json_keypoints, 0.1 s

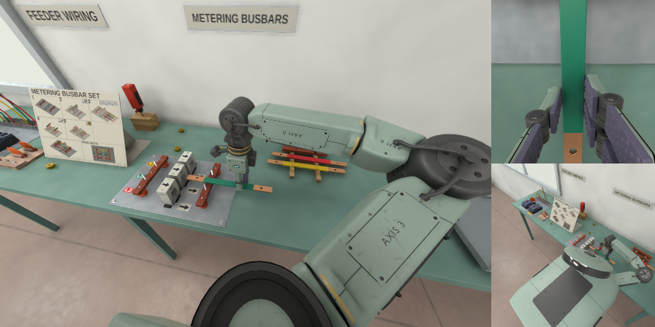R 570 105 65, 0 0 -100, 100 1 0, 21. Base. Head 12 45. Camera 236 17 500, 69 15 -71, 21 -98 0
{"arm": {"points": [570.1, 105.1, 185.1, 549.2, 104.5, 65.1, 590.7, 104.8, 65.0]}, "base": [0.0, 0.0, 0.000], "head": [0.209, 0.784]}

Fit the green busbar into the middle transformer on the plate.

{"arm": {"points": [570.2, 107.0, 186.0, 555.1, 107.1, 66.1, 584.8, 107.3, 66.0]}}
